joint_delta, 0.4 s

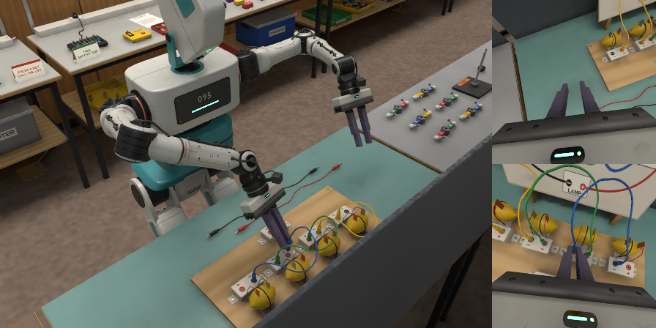R joints 112 17 -124 104 64 -53 91, 559 -41 81, 57 9 -82, 17 -99 0, 11. L joints 106 98 -99 122 84 -63 14, 452 417 153, 56 -11 -82, -20 -98 0, 30. Torso joints 273. Base. Camera 1144 -640 1035, -61 49 -63, 64 77 -2

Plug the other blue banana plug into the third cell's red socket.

R491499496506470498523490 B500500500
